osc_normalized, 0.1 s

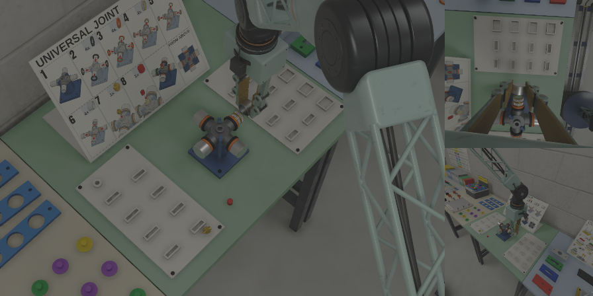R 810 -465 111, 1 -2 -100, -100 8 -1, 36. Base. Camera 293 255 1359, 33 -40 -86, -74 -68 3

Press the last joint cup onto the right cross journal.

[-0.002, 0.013, -0.009, 0.002, 0.003, 0.032, 0.70, 0.000, 0.000, 0.000]
